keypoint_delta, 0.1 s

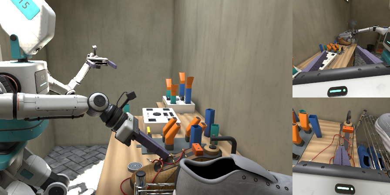R 58 321 617, 78 62 3, 4 0 -100, 2. L -257 108 1340, 49 15 -86, -86 -7 -50, 128. Base. Camera 431, 0 22 98, 100 -1 0

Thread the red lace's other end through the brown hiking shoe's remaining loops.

R496512500517478495516478504 L500500500 B500500500
